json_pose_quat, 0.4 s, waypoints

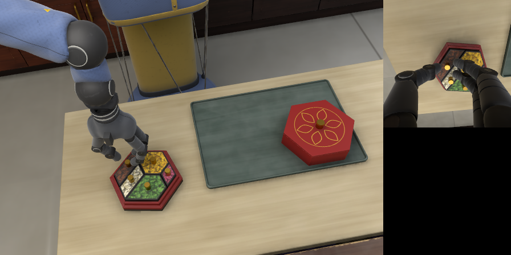R 713 -190 886, 1 1 -100, 25 97 1, 26, tips 0 -25 176, 15 23 178, -15 24 178. Camera 1248 -73 1693, -58 7 -81, 22 97 -7
{"arm": {"position": [0.713, -0.190, 0.886], "rotation": [0.003, 0.125, 0.992, 0.006], "gripper": 0.026, "thumb": [0.000, -0.025, 0.176], "index": [0.015, 0.023, 0.178], "middle": [-0.015, 0.024, 0.178]}}

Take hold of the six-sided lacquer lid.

{"arm": {"position": [0.723, -0.045, 0.913], "rotation": [0.001, 0.100, 0.995, 0.001], "thumb": [0.000, -0.024, 0.176]}}
